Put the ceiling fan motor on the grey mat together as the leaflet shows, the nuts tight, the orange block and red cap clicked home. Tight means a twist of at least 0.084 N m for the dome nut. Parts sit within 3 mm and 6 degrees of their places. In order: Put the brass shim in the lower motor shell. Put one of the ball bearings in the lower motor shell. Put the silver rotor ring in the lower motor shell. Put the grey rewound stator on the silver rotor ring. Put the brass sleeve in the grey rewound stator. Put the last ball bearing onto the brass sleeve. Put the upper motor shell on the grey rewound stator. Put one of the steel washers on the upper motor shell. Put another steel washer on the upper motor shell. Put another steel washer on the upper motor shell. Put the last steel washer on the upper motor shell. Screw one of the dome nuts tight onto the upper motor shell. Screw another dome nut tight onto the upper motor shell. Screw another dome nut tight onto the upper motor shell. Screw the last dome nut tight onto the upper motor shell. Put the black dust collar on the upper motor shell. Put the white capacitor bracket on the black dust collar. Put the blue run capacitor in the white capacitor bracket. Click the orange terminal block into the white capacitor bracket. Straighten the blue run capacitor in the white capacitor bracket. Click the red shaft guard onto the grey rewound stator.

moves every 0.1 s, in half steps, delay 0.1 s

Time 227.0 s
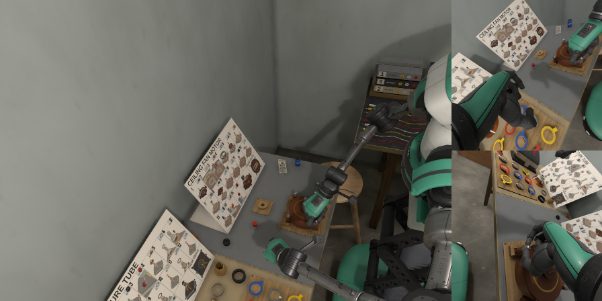C544 R551793436500600500410500456002t518535606i520559608m506545563r490543556l478542551e630734510 L515761384515599509552500415031t516485607i516422608m506456575r490460566l478461559e576682305

R503498500503614500500e516554402
R503500500502612499500
R503500500503610497500
R502498499503570497500t501507497i500493496
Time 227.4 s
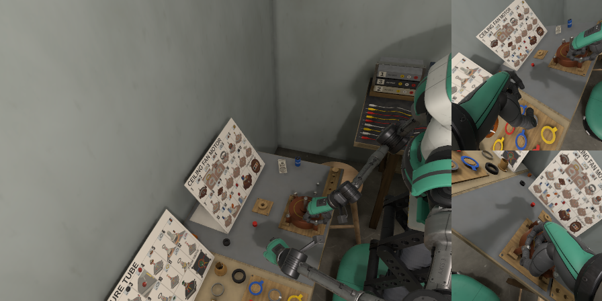C544 R551793436499600499407500536002t518535606i520558608m506545563r490543556l478542551e635746490 L516761384515599509552500415031t516485607i516422608m506456575r490460566l478461559e576683305

R500498500502492499500t500501500i500499500e496496508
R498498501500428500500t500499500i500501500e504484579
R500500503500398500500t500498500i500502500
R500500500500388500500i500502499
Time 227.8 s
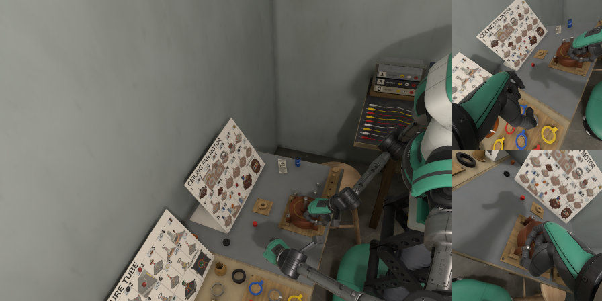C544 R551793436500600500409500542003t518534607i520559609m506545563r490543556l478542551e635746488 L515761384515599509552500415031t516485607i516422608m506456575r490460566l478461559e576682305

R499500498497386500500e482446599
R499500498497388500500t500499499
R498500501497392500500
R498500501497396500500t500500499m500499503r500499502l500499501
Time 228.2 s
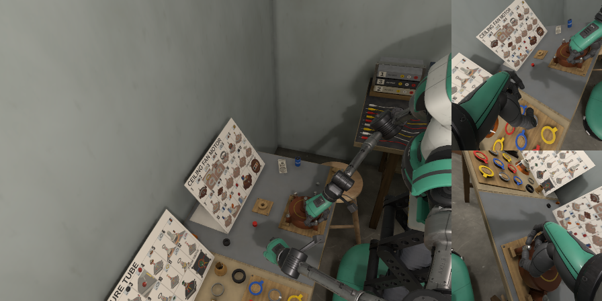C544 R551793436500600501408500462006t518532607i520561608m506545563r490543556l478542551e631736508 L516760384514599509552500415031t516485607i516422608m506456575r490460566l478461559e576683305

R497498503497404500500t500501500i499501500m500499505r500497503
R496498501497410500500t499501500i498499500m500499510r500497507l501497507
R497496500497422500500t499505500i499495500r500499508l501498508
R499496498497438500500
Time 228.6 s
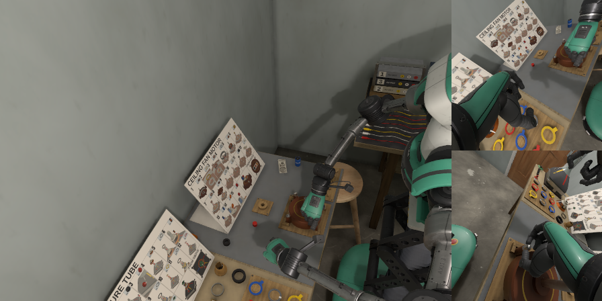C544 R551793436500600501455501411005t518533606i519562608m506544569r490540560l478540553e618723514 L515760384514599509552500415031t516485607i516422608m506456575r490460566l478461559e576683305

R500498497497474500500t500502501i500501500
R500498500498516501500t501502498i501496497
R501500502500552500500t501507495i502492495m500500497r500500497l500500498e531514516
R503500500502574499500t501511493i502488493l501500497
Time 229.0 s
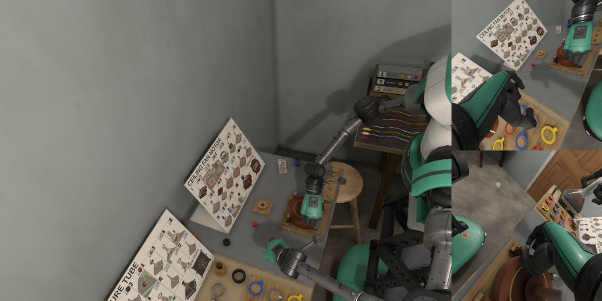C544 R550793436500600500474500403003t517534607i518560608m506544574r490540566l479539560e615722512 L515761384515599509552500415031t516485607i516422608m506456575r490460566l478461559e576683305

R503500500500584497500m500500497r500500497
R504498499500592500500t501511495i502488494m500500497r500500497l501501497
R504498499500598500500m500500497
R504498499500606500500m500500497r500500497l500500498
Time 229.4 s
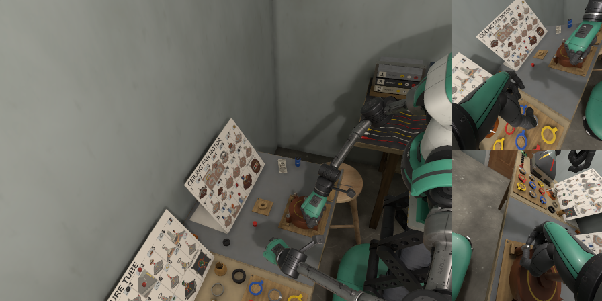C544 R550793436501600500424501435001t518535606i518559608m506544570r490540562l479539556e625729513 L515761384515599509552500415031t516485607i516422608m506456575r490460566l478461559e576683305

R504498499502610499500m500500497r500500497l500500498
R502500499503614500500
R502500499503614500500i503488492m500500497r500501498l500501498e506546393
R502498499502612499500
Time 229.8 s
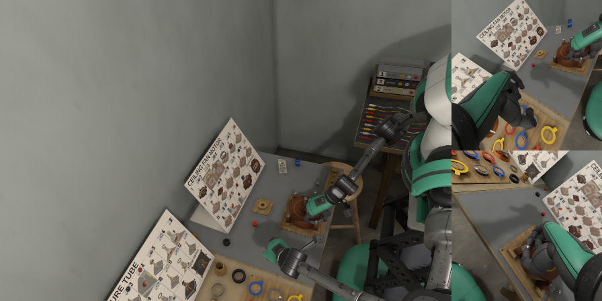C544 R551793437500600499402500519001t518535606i518559608m507544566r490540558l479540553e635745493 L516760384514599509552500415031t516485607i516422608m506456575r490460566l478461559e576683305

R502498499503594497500t501508496i502491495
R500498497502524499500t501503499i499497499m500500501
R499498498500450500500t500499500i498500500r500499501l500499501e503490552
R497500500500406500500i499501500
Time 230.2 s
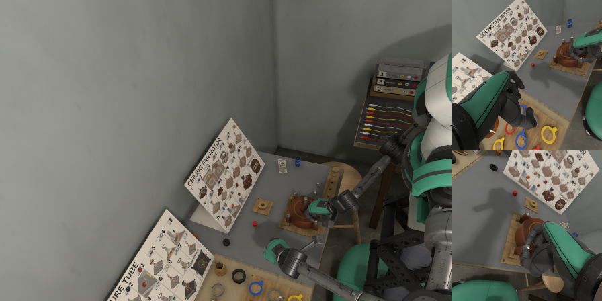C544 R551793436500600499416500555002t518535607i519559608m507544565r490541557l479541552e634746487 L515761383515599509552500415031t516485607i516422608m506456575r490460566l478461559e576682305

R498500501500392500500t500498500i499502500m500500501
R500500500498388501500e487450602
R499498498498388501500
R497498500497390500500i500500499
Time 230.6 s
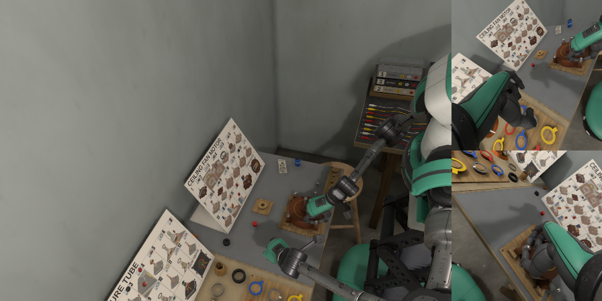C544 R551793436500600501401500489005t518533607i518562609m506544566r491540558l478540553e633740502 L516760384514599509552500415031t516485607i516422608m506456575r490460566l478461559e576682305

R498500501497394500500t500501500m500500501r500500501l500500501
R498500501497402500500m500500503r500500502l500500502
R497498503497408500500t500500499m500500505l501500504
R496498501497416500500t500504500m500500507r499500507l501499506
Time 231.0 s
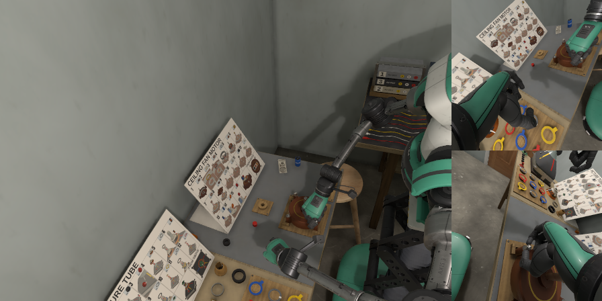C544 R551793436500600501437501423005t518533607i518562608m506544567r491540559l478540554e622726514 L515760384514599509552500415031t516485607i516422608m506456575r490460566l478461559e576682305

R496498498497432500500
R500498497497460500500t500501500
R500498497497500500500t500502498i501496498r500501500l500501499
R502500499500538500500t501507495i502491496m500500497r500500497l500500497e523510512
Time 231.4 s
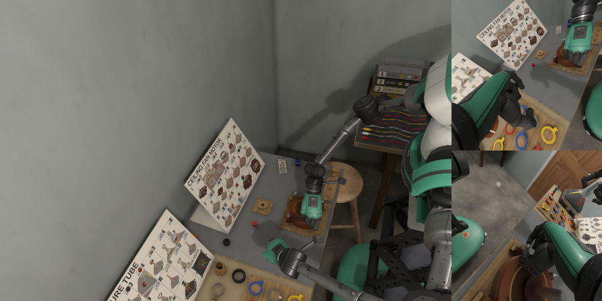C544 R550793436500600500480500402003t518535607i518562608m507544574r490540566l479539560e614721512 L515761384515599509552500415031t516485607i516422608m506456575r490460566l478461559e576682305

R503500500502566499500t501510494i502490495l501500497
R503498500502582499500t501510494m500500497r500500497l501500497e547528511
R504498499502590499500t501510495i501490495m500500497r500500497
R504498499500596500500t502511494i502489494m500500497l501500498
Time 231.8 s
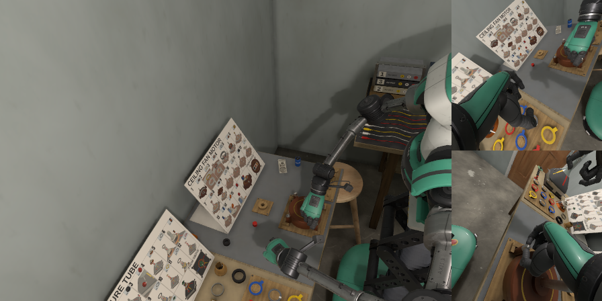C544 R550793436500600501442501419002t518535606i518560607m507544571r490540563l479539557e621724515 L515761384515599509552500415031t516485607i516422608m506456575r490460566l478461559e576682305

R503498497500602500500t501511494m500500497r500500497l500500498
R502498499500608500500m500500497l500500498
R502498499503614500500e528562413
R502498499503616500500m500500497r500501498l500501498
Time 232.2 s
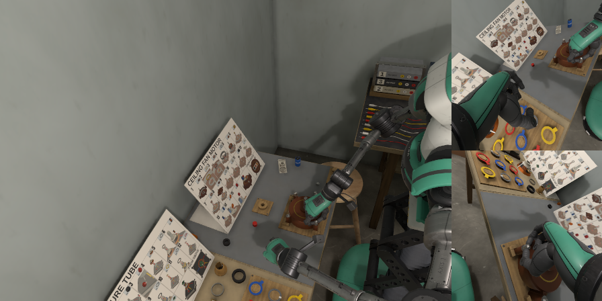C544 R551793437500600499401500489001t518536606i519560607m507544566r490540559l479539554e634741501 L515760384515599509552500415031t516485607i516422608m506456575r490460566l478461559e576682305

R502498499503612500500
R500498497502608499500t501510495m500501498e485526389
R499498498502556499500t501505498i501495498m500501500
R497498500503478500500t501500500i500501500m500500501r500499501l500499501
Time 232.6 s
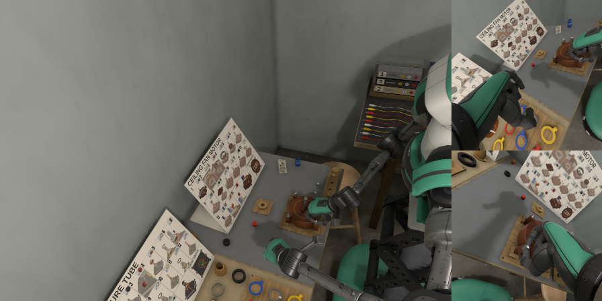C544 R552793437500600499418501557001t518536606i519560607m507544564r490540558l478540552e633747484 L516760384514599509552500415031t516485607i516422608m506456575r490460566l478461559e576683305

R497498500501420502500t500499500
R498498501500396500500m500499501e504468604
R498498501497388500500
R498500501497386500500
